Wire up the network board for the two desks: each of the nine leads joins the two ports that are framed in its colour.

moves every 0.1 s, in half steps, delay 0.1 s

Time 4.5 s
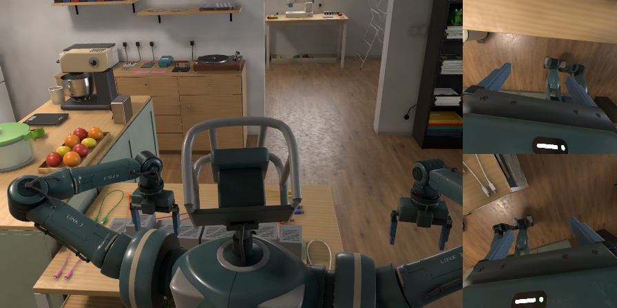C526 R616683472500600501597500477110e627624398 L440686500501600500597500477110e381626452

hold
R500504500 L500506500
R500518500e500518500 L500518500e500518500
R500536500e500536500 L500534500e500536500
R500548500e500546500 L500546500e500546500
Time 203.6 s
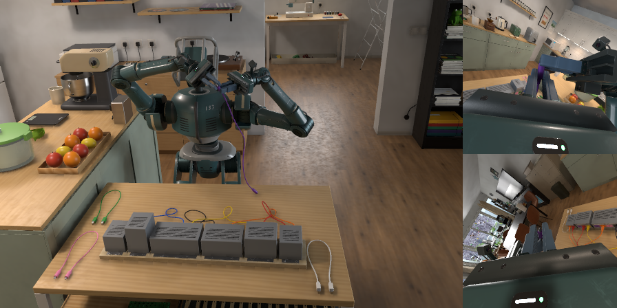C526 R483620634562525426428556459011e377624693 L484625636423504436437474573011e571682680

R500500500500500500514
hold
hold
hold
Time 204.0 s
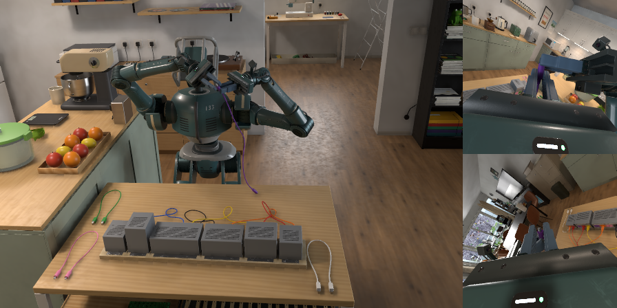C526 R483620634562525426428556459024e377624693 L484625636423504436437474573011e571682680

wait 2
R498498500
R496496502
R489490507 L503500492502500500500
R481484512 L510502479504498498500
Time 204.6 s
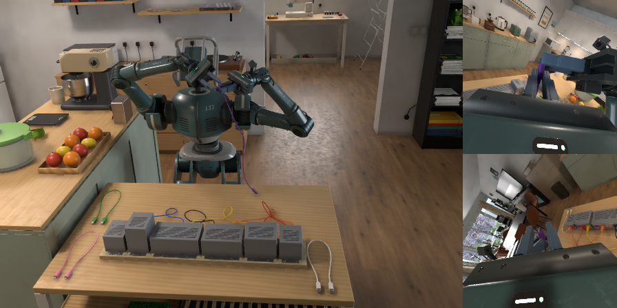C526 R482619634562525426428556459025e377624693 L484625636423504436437474573011e571682680

R475482512500500502500 L520506456507496493500
R470488506500500504500 L536508427511492491500
R471510492500498506500 L550512398515488487500
R474540474503498512500 L560514377517486485500
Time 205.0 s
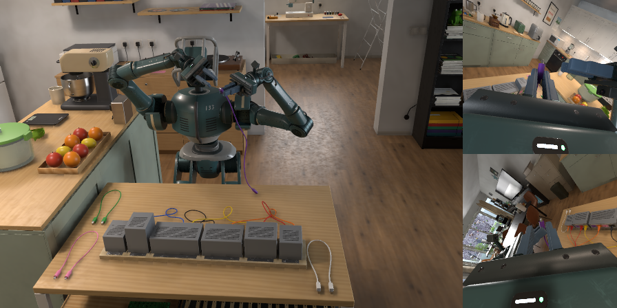C526 R477616636562526426427555459025e372625694 L490627625426513434433472569011e568681678

R478572456505498518500e486522481 L564522372519484482500
R483598439506498520500e494528472 L562536382520484480500
R482612429504498522500e497534464 L558562405520484480500
R482618425506498524500e503540460 L550592430519482482500
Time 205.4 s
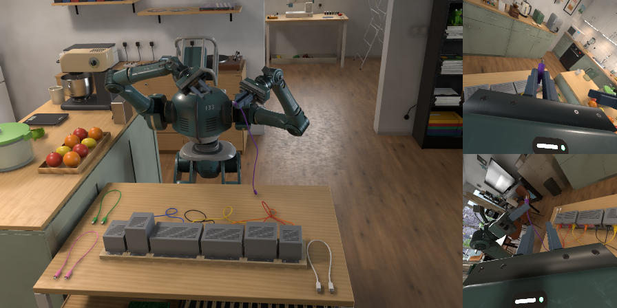C526 R472633626559537428422546459025e370631689 L503633600436532430423473558011e563677673

R484616429506498526500e509540461 L544620454519482482500
R484618429506498526500e513542461 L538640475520482480500
R482616427506496524500e515542461 L535648487520484480500
R480618427506496524500e519546460 L533650489521484482500
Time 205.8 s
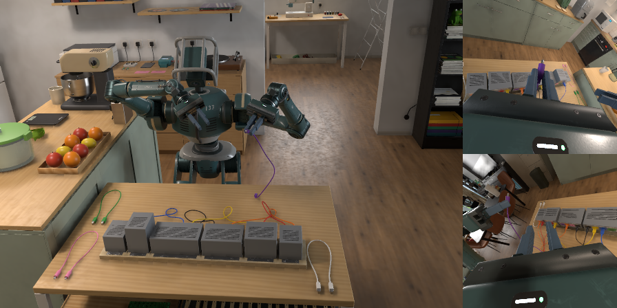C526 R469658610552550431415533459025e373640680 L512660591451550429413477544011e568685678

R482616427506496524500e523550460 L535650489521484482500
R484616429508496523500e529554461 L535650489519484482500
R482616429508494521500e533556461 L535650489519484482500
R480618429508494521500e537562463 L535652489518484480500
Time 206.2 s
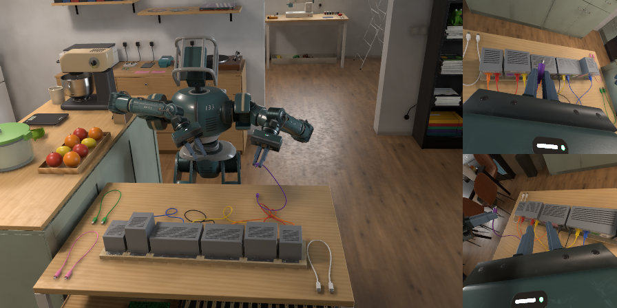C526 R465683595545562436412520458025e378652671 L519692589467566432406484530011e572693683

R480616427508494523500e545566466 L535648489518482480500
R480618427508494523500e555572467 L535648491519482482500
R482614431508494521500e562576473 L531638487517484485500
R483608437506494520500e567576480 L525626482515488485500
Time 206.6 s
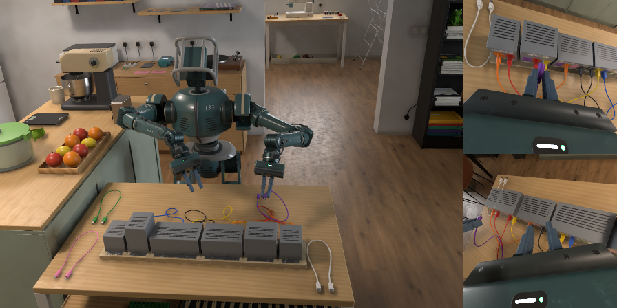C526 R461707579537573442412508454025e390667665 L527724587485578439402494517011e571699684

R486596451505496516500e565568489 L516602479511490489500
R489584465503498512500e558558493 L510578475505494494500
R494564480501498508500 L504548478
R497548490 L499528486
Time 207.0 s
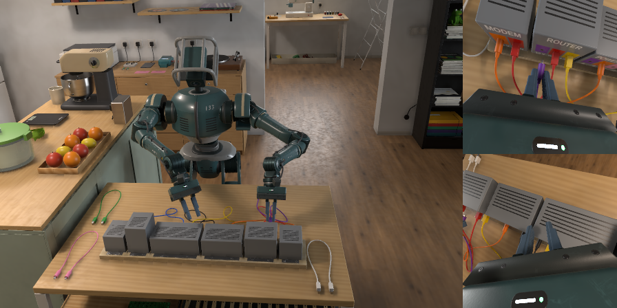C526 R458727570530579446413501451025e401680663 L530744582494582444401500511011e566705680

R500530496 L499510492
R500520500 L500502496
R500518500
R500520500 L500502498
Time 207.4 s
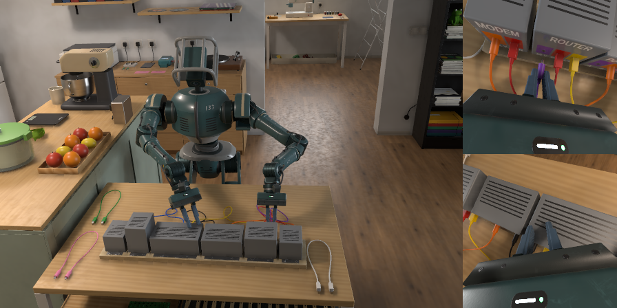C526 R458731569530578445413499451025e402682663 L530746581494582443401500511011e565705680

hold
hold
hold
hold
L501504494
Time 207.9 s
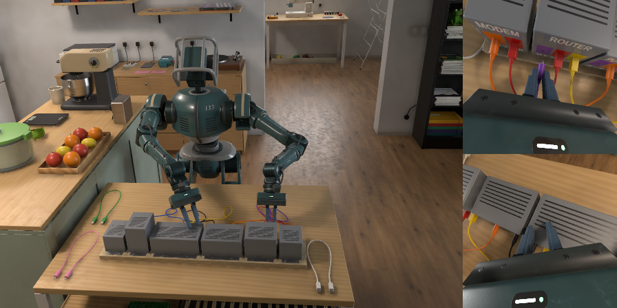C526 R458731569530578445413499451025e402682663 L530746581494582443401500511011e565706680

hold
hold
hold
R500524500 L499504488502498500500
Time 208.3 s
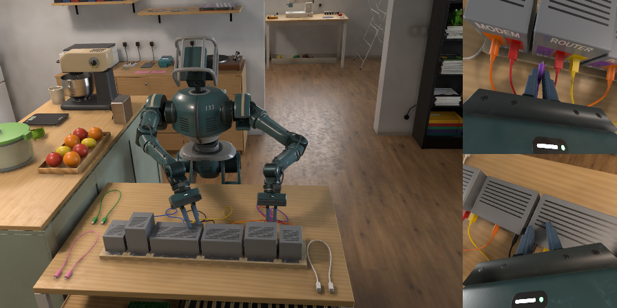C526 R458731569530578445413499451025e402682663 L530747581494582443401500511011e565706679

R500530500 L498504480
R500534500 L498504476500498500500
R500540500 L498504478
L498504480
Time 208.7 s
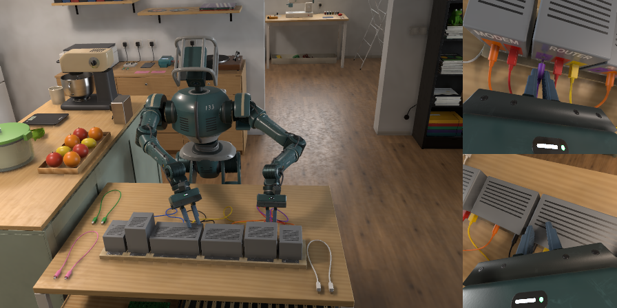C526 R458731569530577444413498451025e402682663 L530746577494582443400500509011e562706677

L500504480
L500504476
L500504474
L500504476
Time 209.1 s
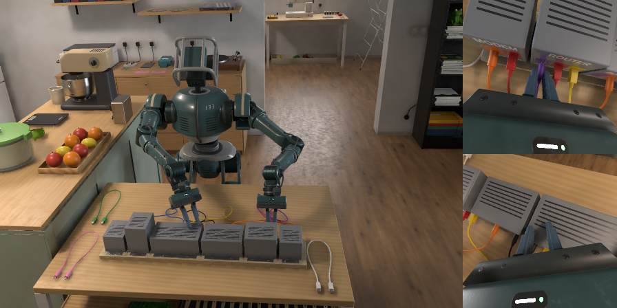C526 R458731569530577444413498451025e402683663 L529746575494583445400500510011e560706674

hold
hold
L501504492
L500504498496500500511
L500504498498500500500e508494505
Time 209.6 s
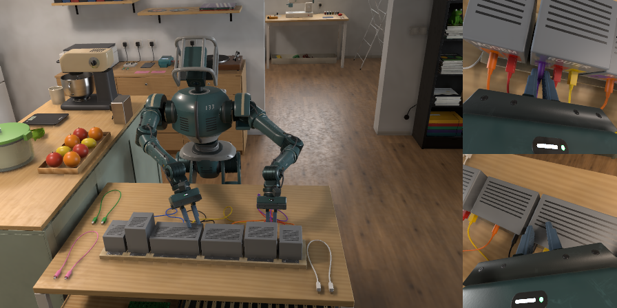C526 R458731569530577444413498451025e402682663 L529746575494583444400500510011e560706675

L500506498
hold
L500506498
L500500500
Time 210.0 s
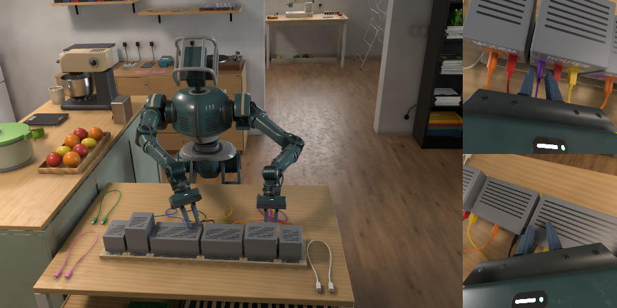C526 R458731569530577444413498451025e402682663 L529746575494582443400500510022e561705675

L500494504
L501482514502502498500
L502474524502506496503
L501472534505518490500
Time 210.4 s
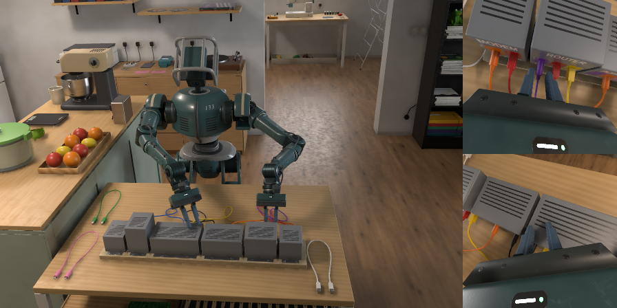C526 R458731569530577444413498451025e402682663 L529742578495582443401501511022e564703677

L500478542508530481500
L496490547512546471500
L494502553517562462500
L495508555519570460500
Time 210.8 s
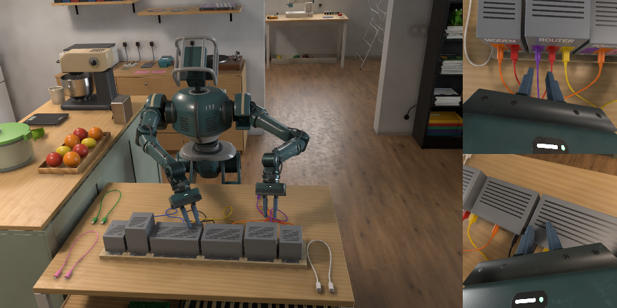C526 R458731569530577444413498451025e402682663 L529738588494587450408515537025e568699680

L493510555519574460500
L493512557519578462500
L493510555519578466500
L493510555520580470500e508482505
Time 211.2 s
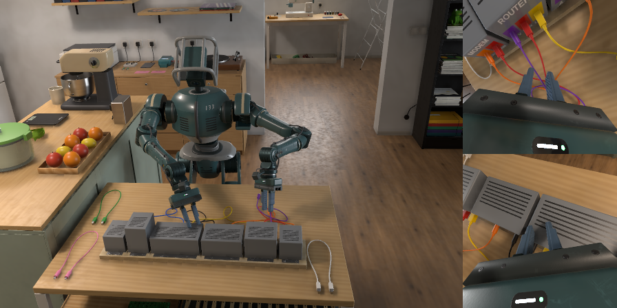C526 R458731569530577444413498451025e402682663 L527738601496594465449528581025e570697682

L493508555520580472500
L493508557522582476500
L493508557522584478500
L493508555521584482500
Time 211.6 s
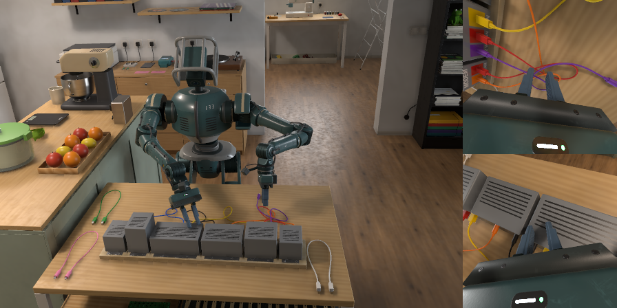C526 R458731569530577444413498451025e402682663 L526739614498598481509519598025e572694683

L493508557523584486500
L493508557523582490500
L493506557524584494500
L493506557524584498500
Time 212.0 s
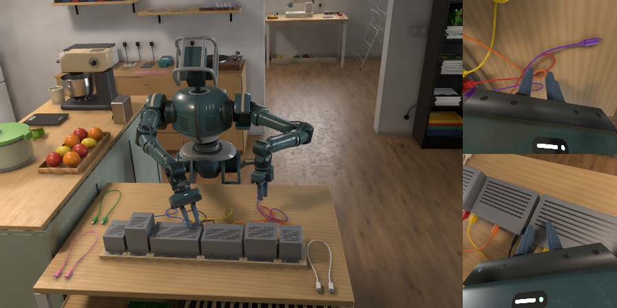C526 R458731569530577444413498451025e402682663 L524739627501600497565502576025e573693684

L495506555524584500500e504492504
L495506555524584504500
L493504555525582506500
L494504549523574508500
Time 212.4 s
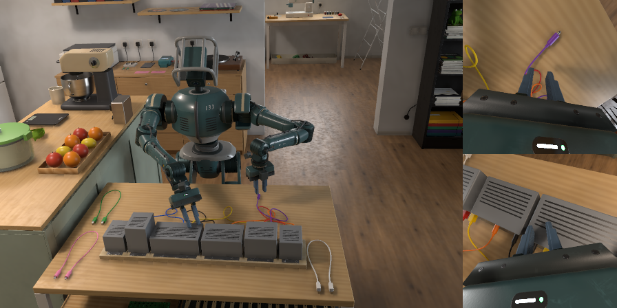C526 R458731569530577444413498451025e402682663 L522739640502599513597495523025e574692685

L495504541521562508500
L496504526515542507500
L497504514510526503500
L500504502506512501500
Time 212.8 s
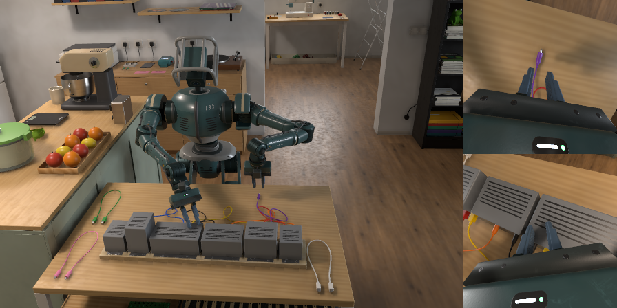C526 R458731569530577444413498451025e402682663 L521740648505597524599499483025e574693685

L500504498502504500500
hold
hold
hold
